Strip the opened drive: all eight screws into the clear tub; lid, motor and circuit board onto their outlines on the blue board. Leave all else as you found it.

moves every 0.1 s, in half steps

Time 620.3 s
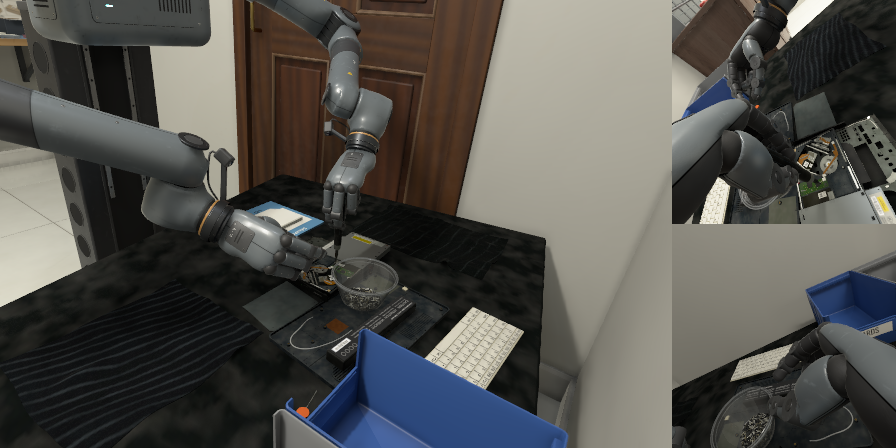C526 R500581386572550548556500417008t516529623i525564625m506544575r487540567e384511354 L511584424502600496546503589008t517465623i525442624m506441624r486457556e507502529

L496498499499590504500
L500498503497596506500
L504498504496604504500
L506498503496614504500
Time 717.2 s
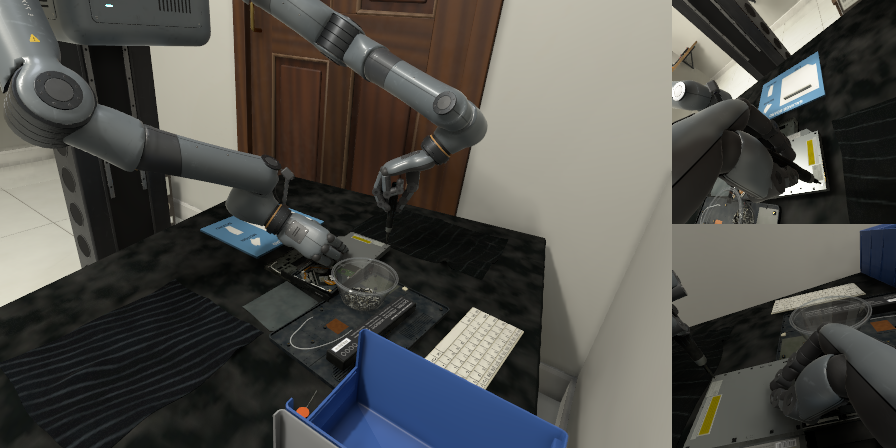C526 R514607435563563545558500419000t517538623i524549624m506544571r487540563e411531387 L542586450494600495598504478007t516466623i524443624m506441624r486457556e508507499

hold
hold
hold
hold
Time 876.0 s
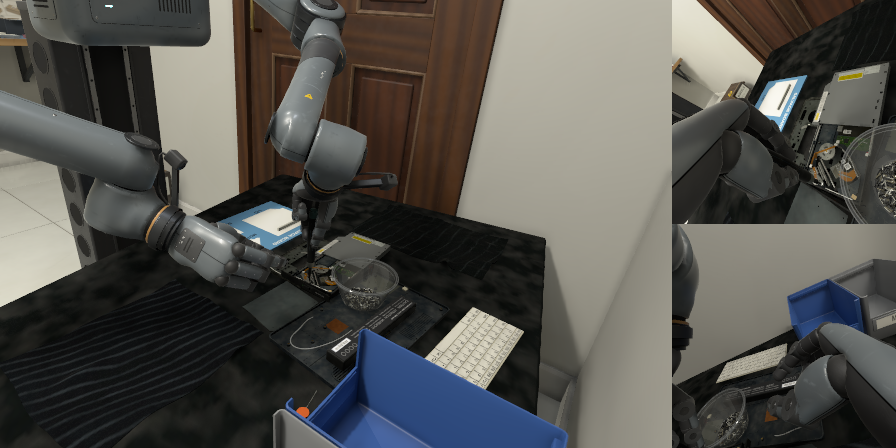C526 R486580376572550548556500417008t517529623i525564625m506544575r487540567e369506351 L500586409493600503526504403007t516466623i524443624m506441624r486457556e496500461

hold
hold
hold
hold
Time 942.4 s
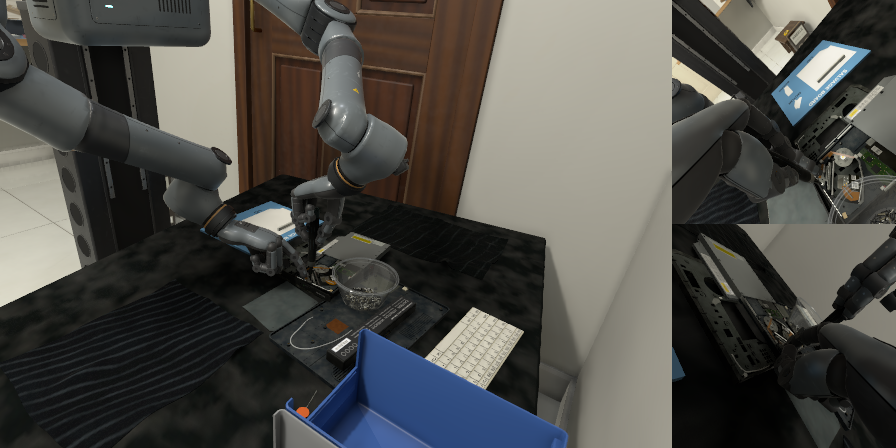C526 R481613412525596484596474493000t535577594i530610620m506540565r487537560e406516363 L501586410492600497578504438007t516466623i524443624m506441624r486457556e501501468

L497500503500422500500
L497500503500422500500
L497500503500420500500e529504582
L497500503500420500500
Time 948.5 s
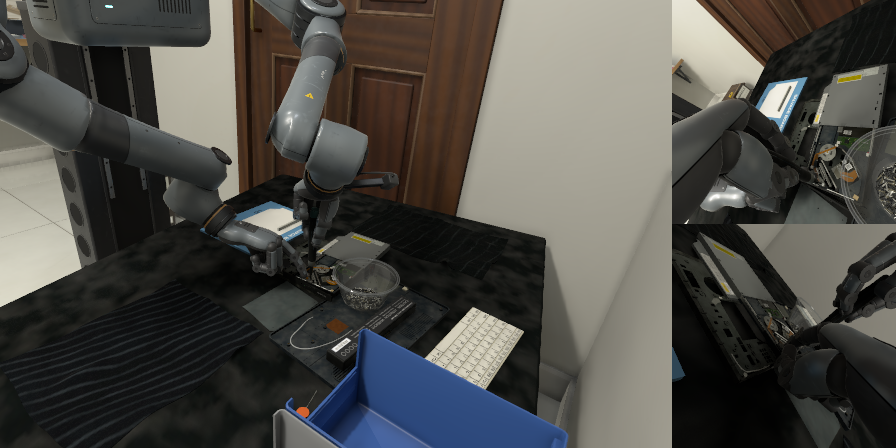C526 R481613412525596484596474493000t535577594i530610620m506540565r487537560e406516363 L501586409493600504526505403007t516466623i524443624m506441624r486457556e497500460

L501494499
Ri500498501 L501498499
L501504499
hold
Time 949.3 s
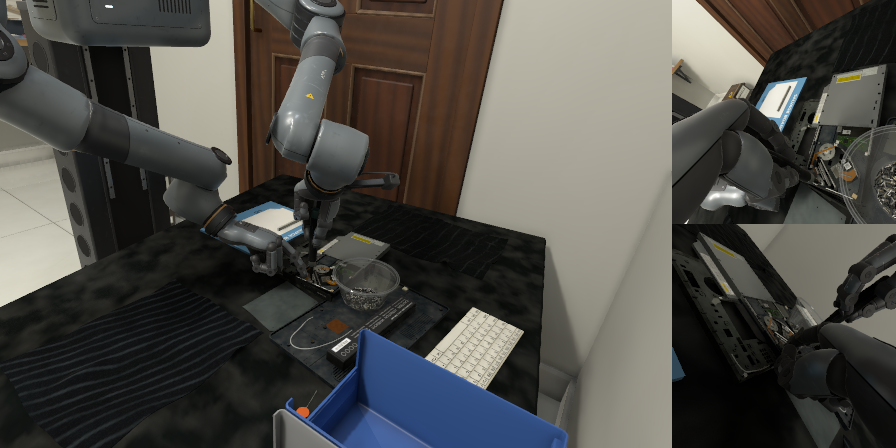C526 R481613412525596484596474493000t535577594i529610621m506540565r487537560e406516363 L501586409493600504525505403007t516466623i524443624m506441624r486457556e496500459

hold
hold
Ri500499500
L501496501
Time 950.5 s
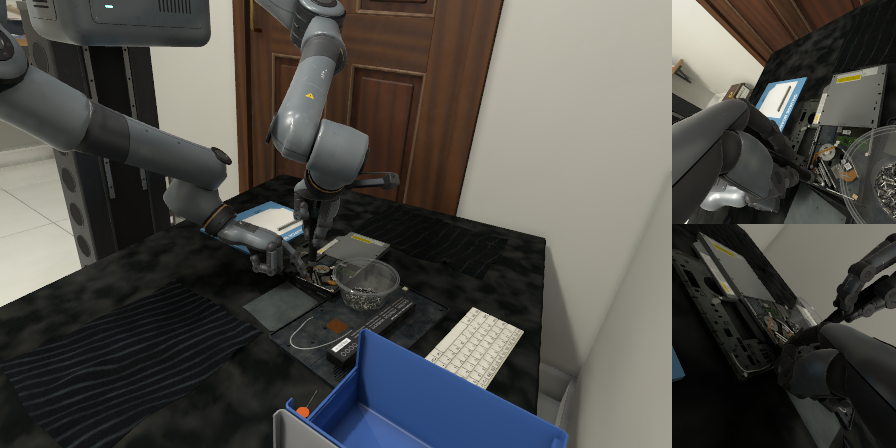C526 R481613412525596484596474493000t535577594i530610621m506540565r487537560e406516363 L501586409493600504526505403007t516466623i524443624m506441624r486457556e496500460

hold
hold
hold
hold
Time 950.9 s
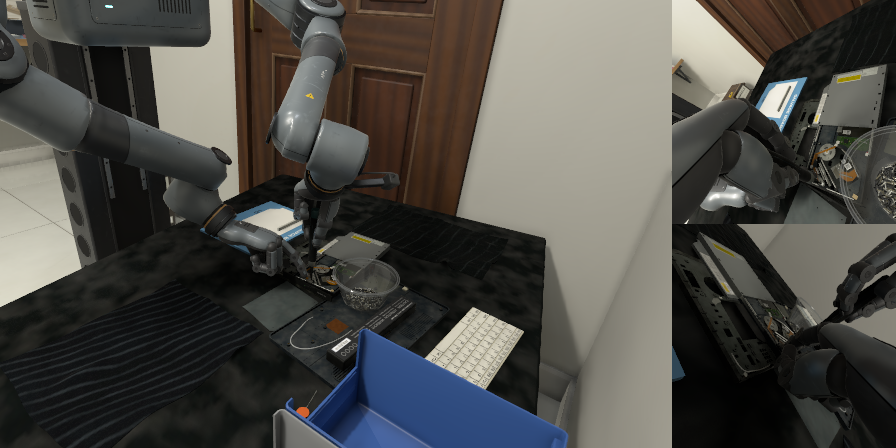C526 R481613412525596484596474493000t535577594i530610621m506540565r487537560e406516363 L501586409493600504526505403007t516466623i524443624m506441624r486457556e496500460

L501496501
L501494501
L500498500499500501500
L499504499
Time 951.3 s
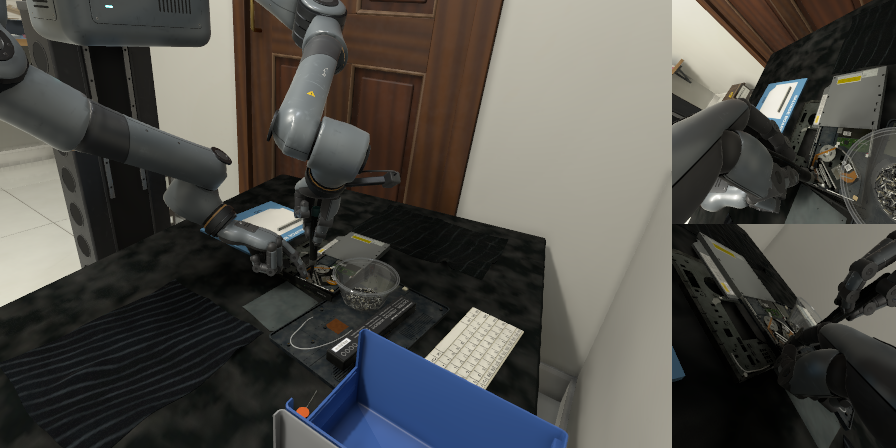C526 R481613412525596484596474493000t535577594i530610621m506540565r487537560e406516363 L501585409493600503526505403007t516466623i524443624m506441624r486457556e497499460

hold
L500502500
hold
hold
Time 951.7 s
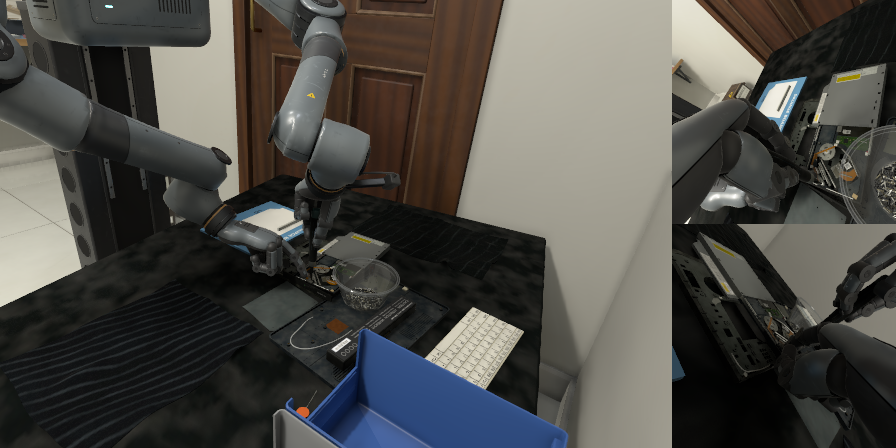C526 R481613412525596484596474493000t535577594i530610621m506540565r487537560e406516363 L501586409492600503526505403007t516466623i524443624m506441624r486457556e497500460

hold
hold
hold
hold
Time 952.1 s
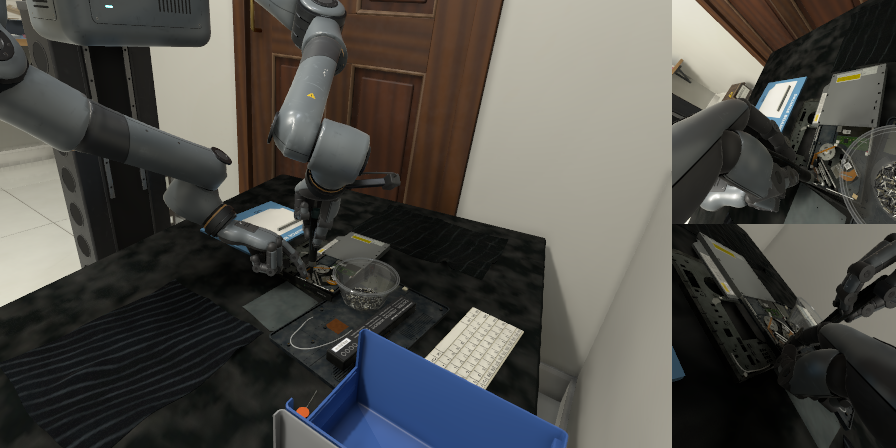C526 R481613412525596484596474493000t535577594i530610621m506540565r487537560e406516363 L501586409492600503526505403007t516466623i524443624m506441624r486457556e497500460

hold
hold
L501502501500482500500
L500504503500460500500
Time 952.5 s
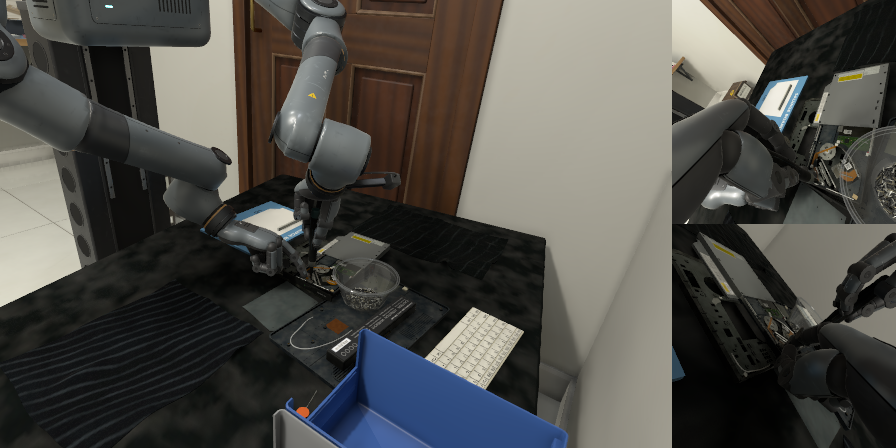C526 R481613412525596484596474493000t535577594i530610621m506540565r487537560e406516363 L501586409492600503530505405007t516466623i524443624m506441624r486457556e497500460

L501504504500440500500
L500502503500428500500
L499502504500420500500e530506546
L499502504500420500500
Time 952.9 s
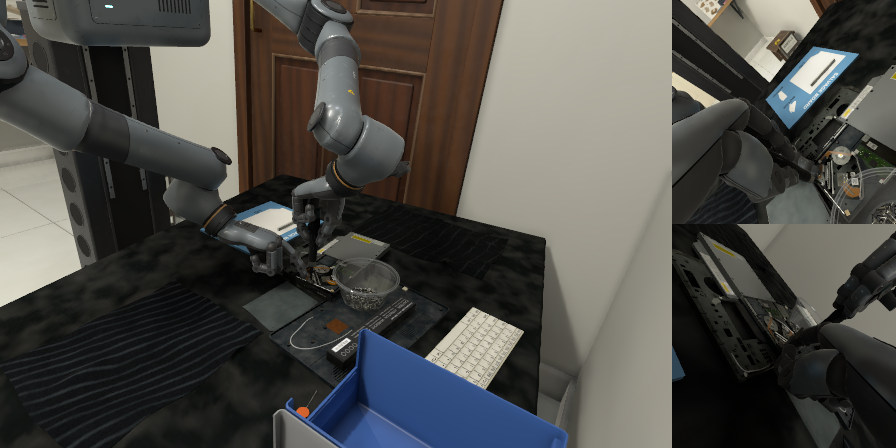C526 R481613412525596484596474493000t535577594i530610621m506540565r487537560e406516363 L501586409493600499573504432007t516466623i524443624m506441624r486457556e501501467

L499502504500422500500
L497502503500420500500
L497502503500418500500e529506582
L497502503500418500500
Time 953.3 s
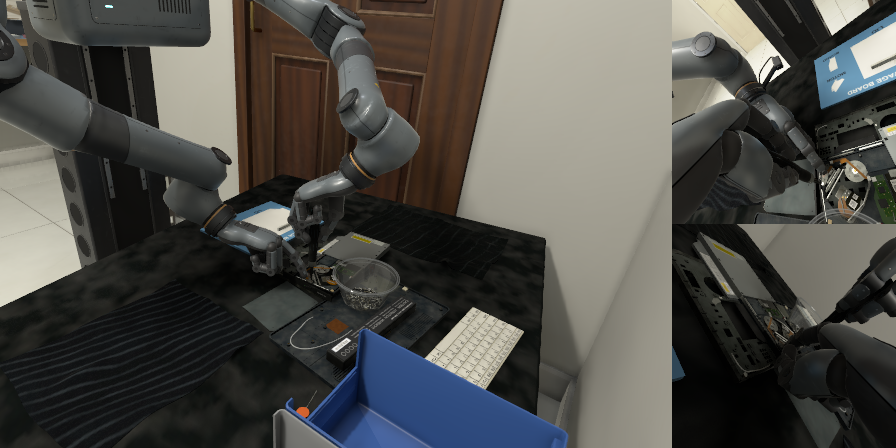C526 R481613412525596484596474493000t535577594i530610621m506540565r487537560e406516363 L500586410495600495599504485007t516466623i524443624m506441624r486457556e508503483

L496502501500420500500
L494502500500420500500
L494502500500420500500e509496582
L494502500499420499500
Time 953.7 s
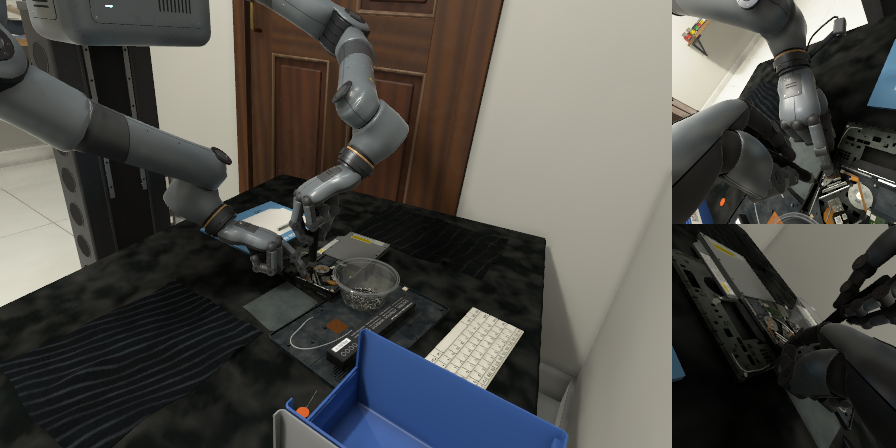C526 R481613412525596484596474493000t535577594i530610621m506540565r487537560e406516363 L499586410499600493590504544007t516466623i524443624m506441624r486457556e511503501

L496502499499424499500
L496502499500430500500
L497502500500438500500
Ri500500501 L497502500497446500500
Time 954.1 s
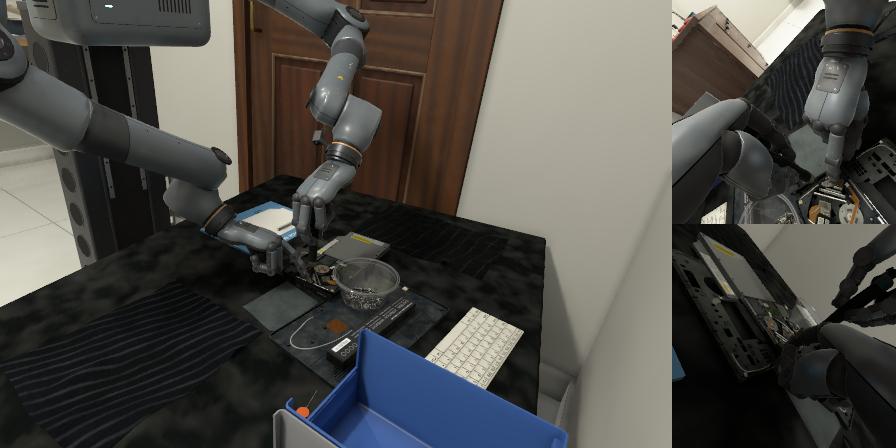C526 R481613412525596484596474493000t535577594i530610621m506540565r487537560e406516363 L499586409503600494556503583007t516466623i524443624m506441624r486457556e511502513

L499502499497446500500
L500502500499444499500
Ri500498500 L500502500500438497500
Ri500497500 L501502499500430497500e423592533
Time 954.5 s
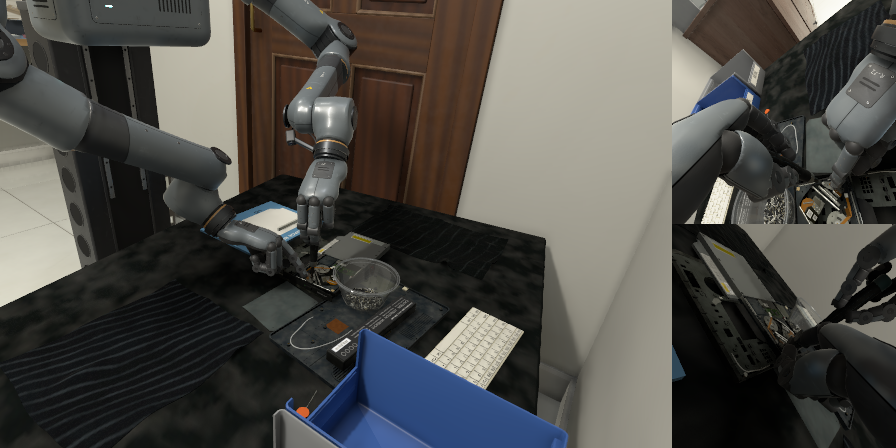C526 R481613412525596484596474493000t535577594i530610621m506540565r487537560e406516363 L499585409505600495522504597007t516466623i524443624m506441624r486457556e503512521

Ri500498500 L500502497499424499500
Ri500500499 L497500497499420499500
L497498497500418497500
L499500496501420496500
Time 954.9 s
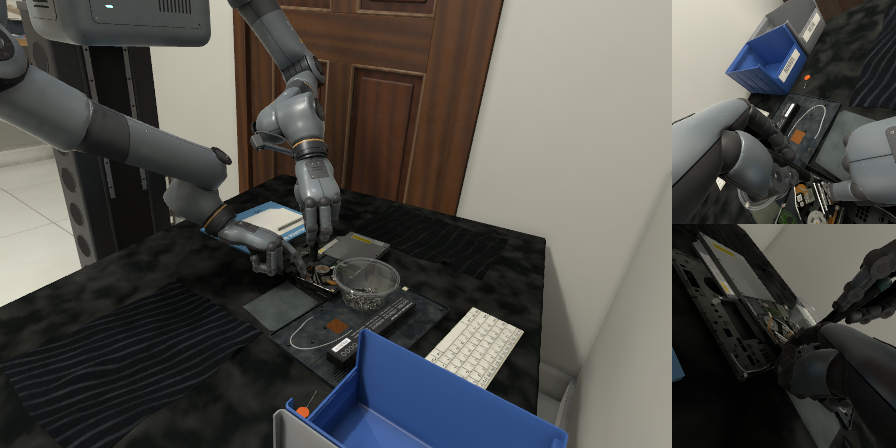C526 R481613412525596484596474493000t535577594i530610620m506540565r487537560e406516363 L499585409507600499459504591007t516466623i524443624m506441624r486457556e484531522

L499500496500418497500t506464482
Ri500500501 L500498494500422497500e437540444
L499492496501434499500
Ri500498501 L500484497501458499500
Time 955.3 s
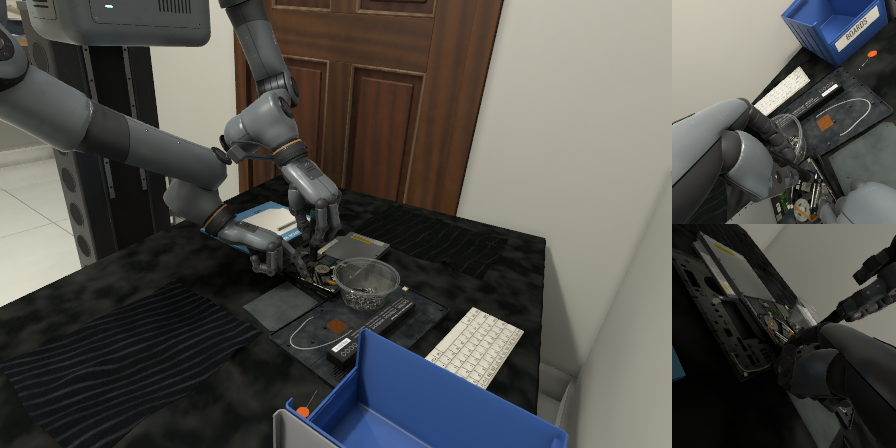C526 R481613412525596484596474493000t535577594i530611620m506540565r487537560e406516363 L499584408507600503417504556007t517466623i524443624m506441624r486457556e470540511

Ri500499501 L500488503501512499500
L500494506500568500500
Ri500499500 L501498507500594500500e580450573
L503496506499600501500
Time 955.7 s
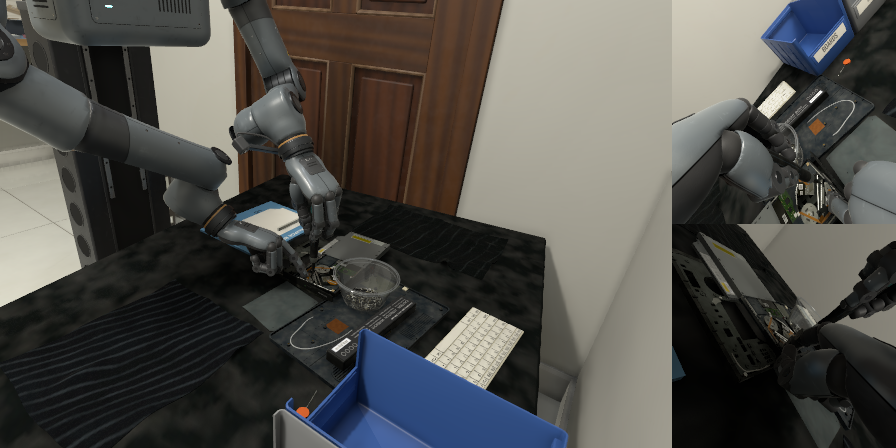C526 R481613412525596484596474493000t535577594i530610621m506540565r487537560e406516363 L499583409508600501441504580007t517466623i524443624m506441624r486457556e478535519

L504496504499602501500
L504494501499600501500
L504494501500592503500
L506494500500584503500
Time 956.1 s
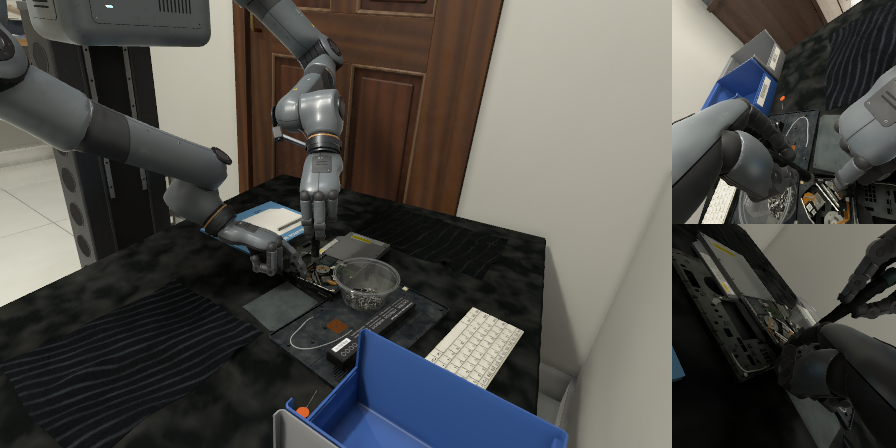C526 R481613412525596484596474493000t535577594i530610620m506540565r487537560e406516363 L499583409507600496502504600007t517466623i524443624m506441624r486457556e499516523

L500494497500580503500
L493492496500582503500
Ri500498501 L490492496500584503500
L497496500499588504500
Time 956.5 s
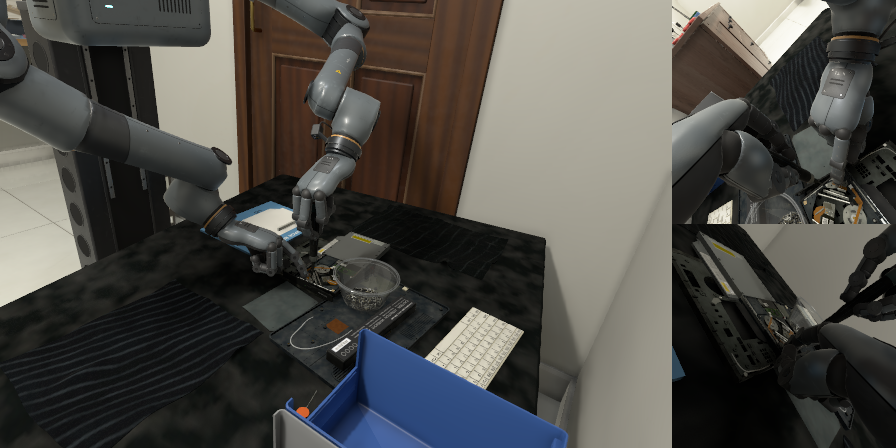C526 R481613412525596484596474493000t535577594i530610620m506540565r487537560e406516363 L499582409503600494564503576007t517466623i524443624m506441624r486457556e511501511

L509498506499586504500
L507498504497558503500
hold
hold
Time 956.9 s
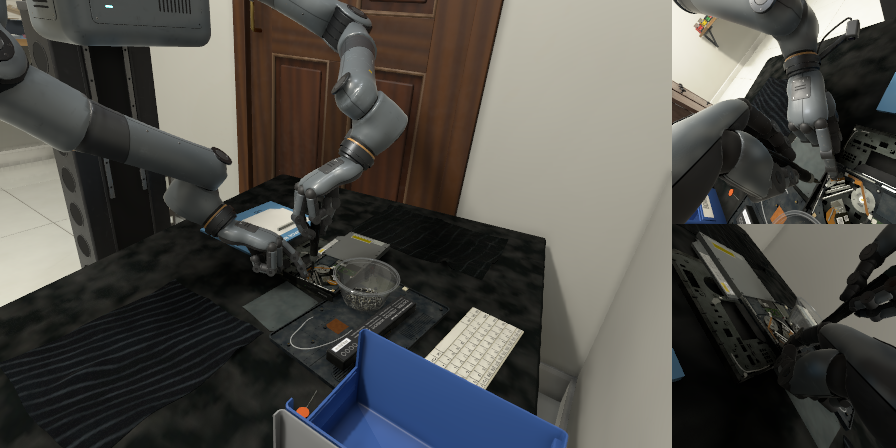C526 R481613412525596484596474493000t535577594i530610621m506540565r487537560e406516363 L500583410499600492590504544007t517466623i524443624m506441624r486457556e512502503

hold
R500498500
R500494500
R503494500
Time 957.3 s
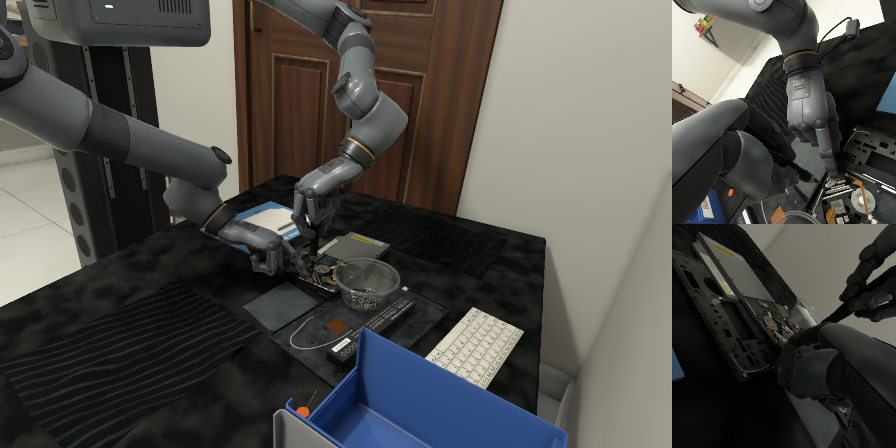C526 R481613412525596484596474493000t535577594i529609621m506540565r487537560e406516363 L500583410499600492590504544007t517466623i524443624m506441624r486457556e512502503

R507494499i500501500
R508496497 L500498500500502500500
R508500497
hold
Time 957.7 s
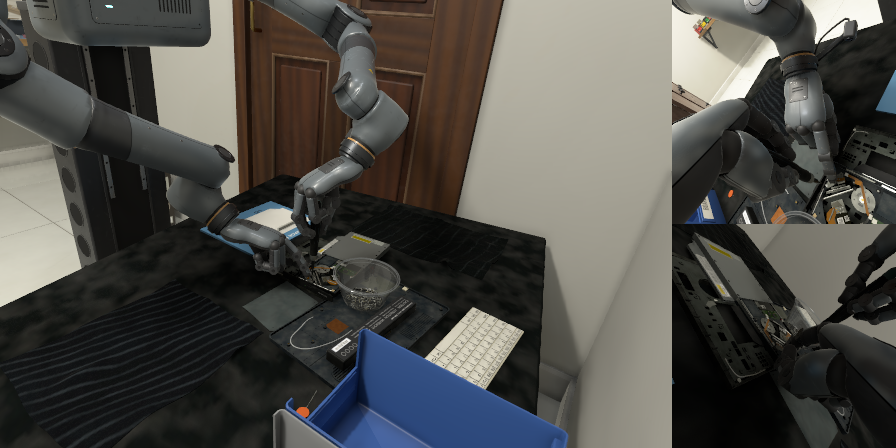C526 R483612412525596484596474493000t535577594i530610621m506540565r487537560e407515363 L500582410499600492590504543007t517466623i524443624m506441624r486457556e512502502

L500500500
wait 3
R500502500
hold
R499502499
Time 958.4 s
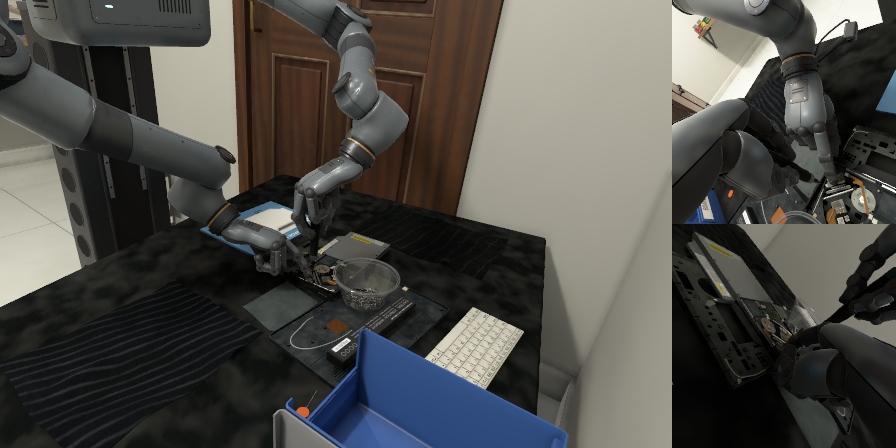C526 R483612412525596484596474493000t535577594i530610621m506540565r487537560e407515363 L500582410499600492590504543007t517466623i524443624m506441624r486457556e512502502

R499504499
hold
Ri500500499
hold
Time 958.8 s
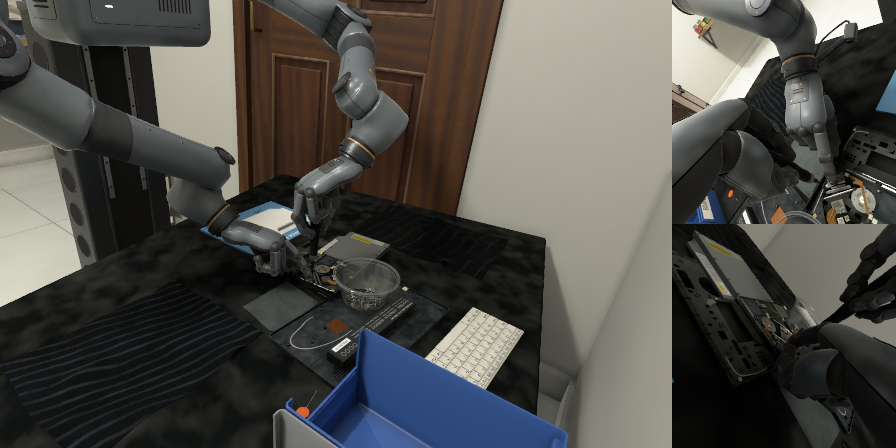C526 R483613411525596484596474493000t535577594i530611620m506540565r487537560e407515363 L500582410499600492590504543007t517466623i524443624m506441624r486457556e512502502

Ri500499500
hold
Ri500498501
hold
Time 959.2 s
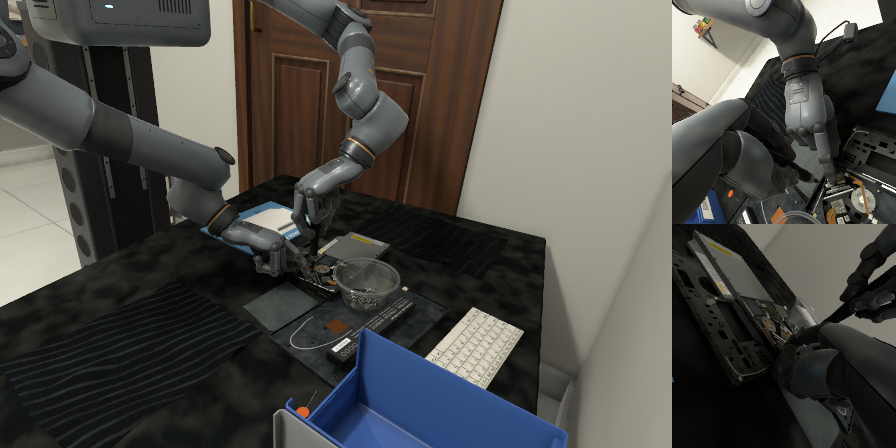C526 R483613411525596484596474493000t535577594i530611620m506540565r487537560e407516363 L500582410499600492590504543007t517466623i524443624m506441624r486457556e512502502

hold
hold
hold
hold
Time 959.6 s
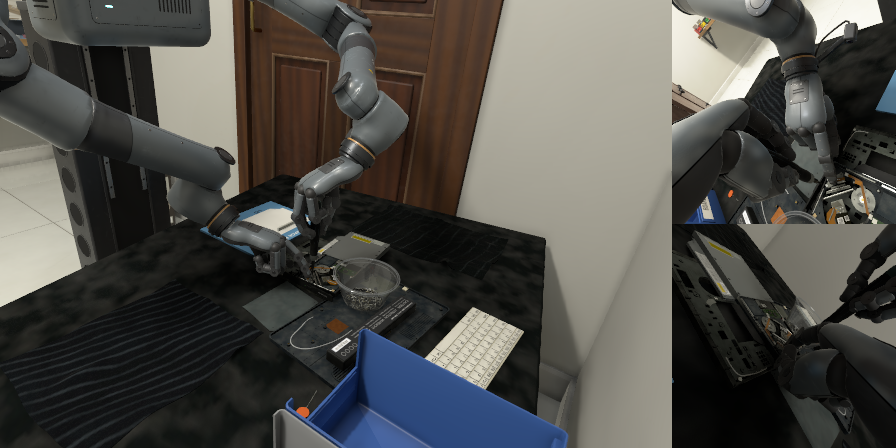C526 R483613411525596484596474493000t535577594i530610620m506540565r487537560e407516363 L500582410499600492590504543007t517466623i524443624m506441624r486457556e512502502

hold
hold
Ri500498501
hold
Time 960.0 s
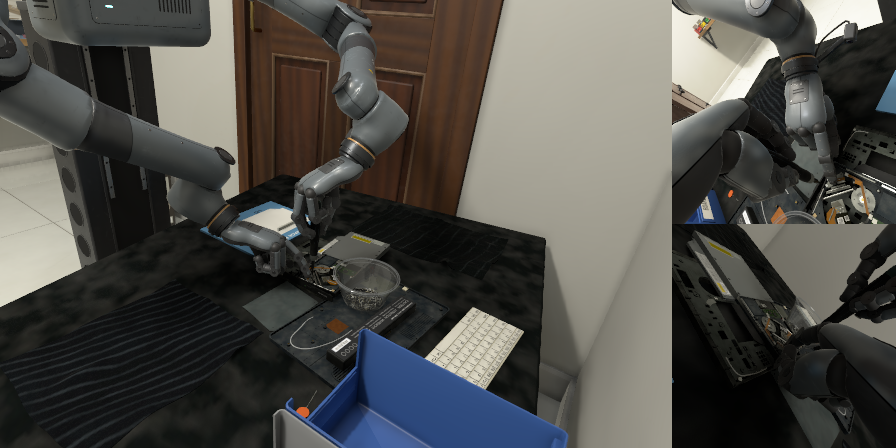C526 R483613411525596484596474493000t535577594i530610620m506540565r487537560e407516363 L500582410499600492590504543007t517466623i524443624m506441624r486457556e512502502

hold
hold
hold
hold
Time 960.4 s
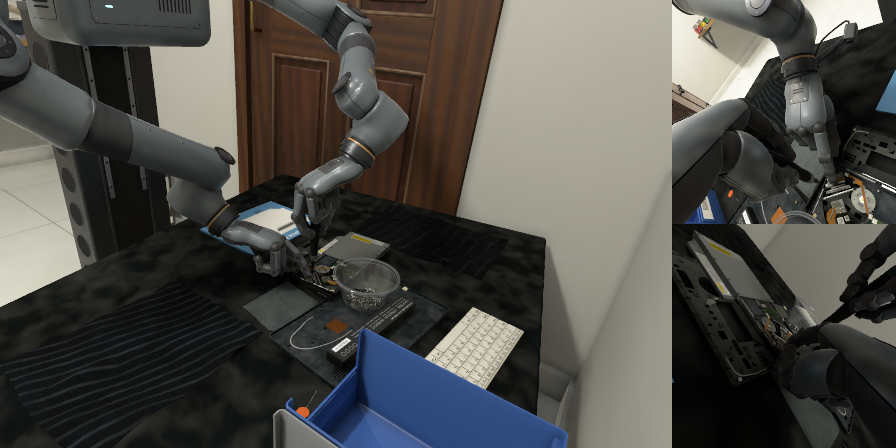C526 R483613411525596484596474493000t535577594i530610621m506540565r487537560e407516363 L500582410499600492590504543007t517466623i524443624m506441624r486457556e512502502

hold
hold
hold
Ri500498501
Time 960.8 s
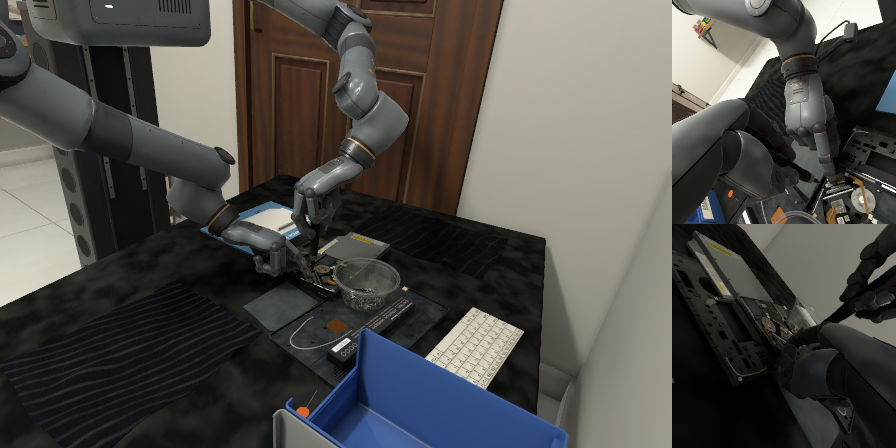C526 R483613411525596484596474493000t535577594i530610621m506540565r487537560e407516363 L500582410499600492590504543007t517466623i524443624m506441624r486457556e512502502

hold
hold
hold
hold
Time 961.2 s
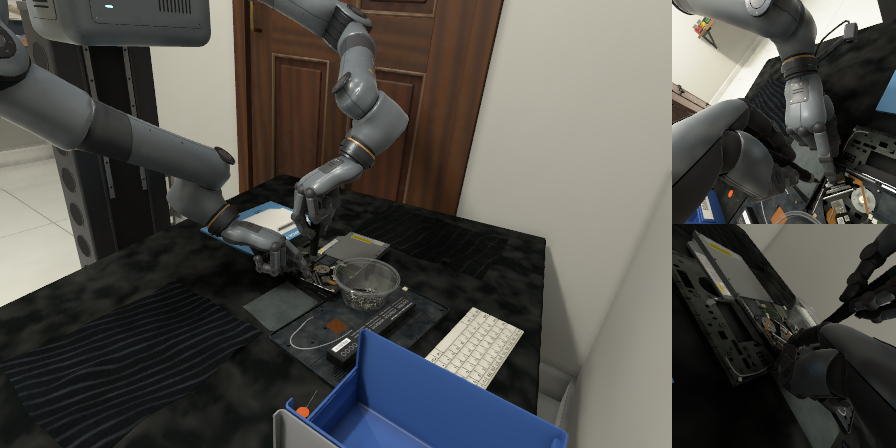C526 R483613411525596484596474493000t535577594i530610621m506540565r487537560e407516363 L500582410499600492590504543007t517466623i524443624m506441624r486457556e512502502

hold
hold
hold
hold
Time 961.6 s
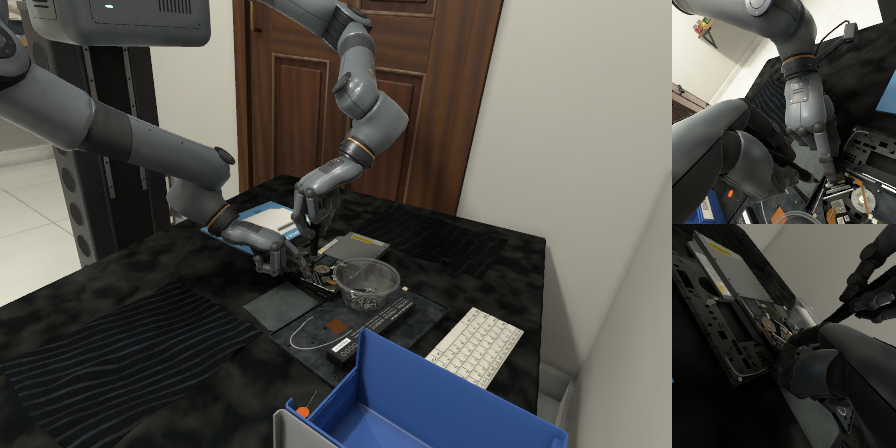C526 R483613411525596484596474493000t535577594i530610621m506540565r487537560e407516363 L500582410499600492590504543007t517466623i524443624m506441624r486457556e512502502

hold
hold
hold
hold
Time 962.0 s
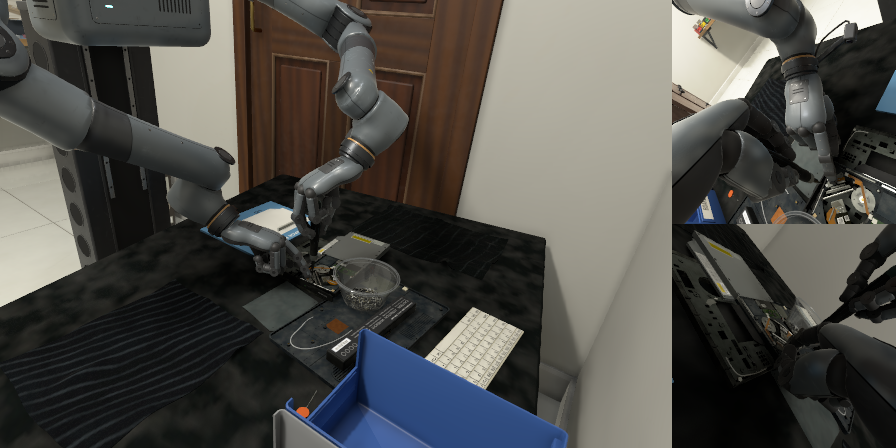C526 R483613411525596484596474493000t535577594i530610621m506540565r487537560e407516363 L500582410499600492590504543007t517466623i524443624m506441624r486457556e512502502

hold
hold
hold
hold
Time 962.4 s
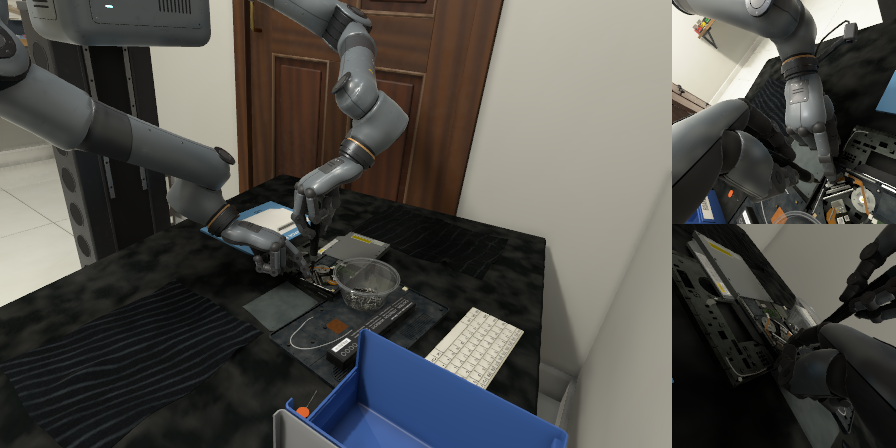C526 R483613411525596484596474493000t535577594i530610621m506540565r487537560e407516363 L500582410499600492590504543007t517466623i524443624m506441624r486457556e512502502

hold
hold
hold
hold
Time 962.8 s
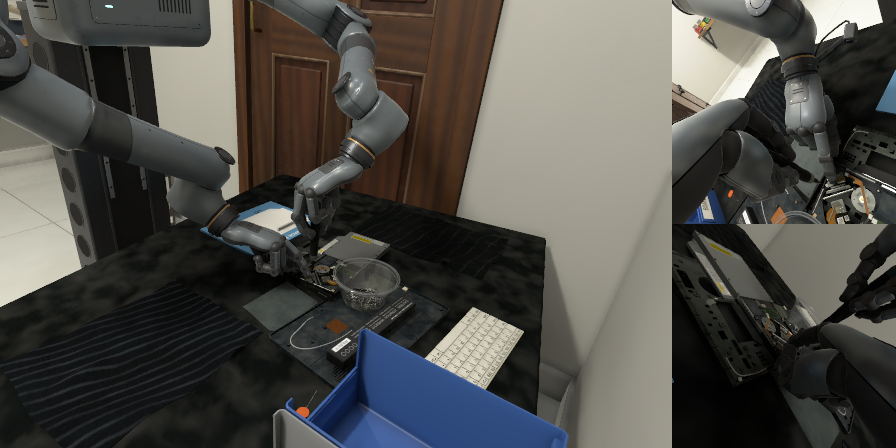C526 R483613411525596484596474493000t535577594i530610621m506540565r487537560e407516363 L500582410499600492590504543007t517466623i524443624m506441624r486457556e512502502

Ri500498500
hold
hold
hold
